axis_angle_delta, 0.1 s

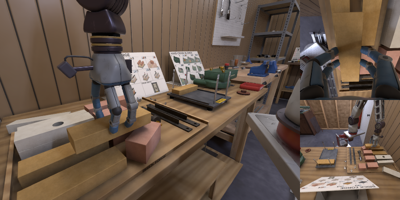R 679 33 944, 3 -1 -100, 86 -50 3, 50, tips 18 -34 146, 18 32 146, -18 32 146, -18 -34 146. Base. Camera 501 288 1096, 30 -89 -34, -95 -32 -1

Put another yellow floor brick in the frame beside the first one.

position: -1.6 -5.3 0.3; rotation: -0.69 -0.72 -0.02 0.7; gripper: 3.6; thumb: 0.0 2.8 -1.0; index: 0.0 -4.2 -1.8; middle: 0.0 -4.2 -1.8; ring: 0.0 4.1 -1.7
